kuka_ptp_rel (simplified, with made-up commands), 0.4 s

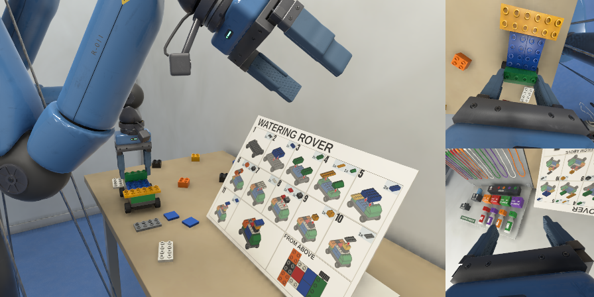R joints 4 12 141 0 -98 -32, 551 -249 410, 81 -6 -58, -25 86 -44, 94. L joints 8 -37 131 0 -94 105, 213 235 75, 1 0 -100, -92 -39 -1, 62. Torso joints 741. Base. Camera 432 -645 449, 4 95 -32, 100 -3 3

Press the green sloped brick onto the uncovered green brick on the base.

L: PTP_REL {A1 -0.88, A2 0.37, A3 -0.49, A4 -0.40, A5 -0.21, A6 0.85}
L: GRIP(52.5)
